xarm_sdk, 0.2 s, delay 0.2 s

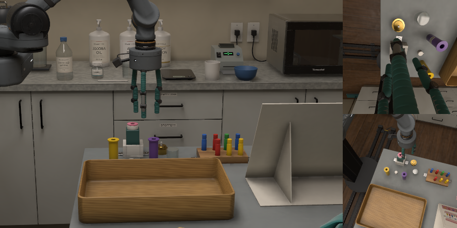R 520 23 145, 0 0 -100, 76 -65 0, 62. Camera 460 -1724 629, 8 96 -27, 100 -8 1
arm.set_servo_cartesian([520.4, 23.4, 145.3, -180.0, -0.2, 49.7])
arm.set_gripper_position(412)

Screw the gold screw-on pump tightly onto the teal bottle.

arm.set_servo_cartesian([563.5, 28.3, 126.7, -180.6, 0.1, 93.1])
